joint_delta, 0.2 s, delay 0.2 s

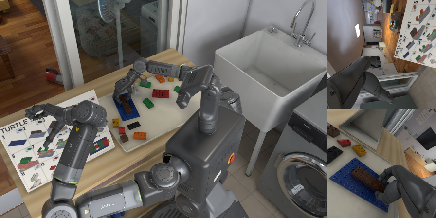R joints 70 38 -65 70 93 -62 -40, 594 -188 32, 2 1 -100, 48 88 2, 29, tips 15 24 124, 24 68 125, 6 67 125, -10 43 56, -22 42 51. L joints 98 63 -45 126 52 -110 1, 425 371 412, 37 69 -63, -92 36 -15, 96, tips 15 12 123, 21 -106 124, 4 -106 125, -13 -107 122, -28 -104 102. Torso joints 276. Base. Camera -268 670 1201, 40 -57 -72, -80 -60 4

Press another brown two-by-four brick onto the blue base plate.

R513508505512502484511512t500494500i500507500m500509500r500498503l500499502 L499501501502500501501500 B500500500
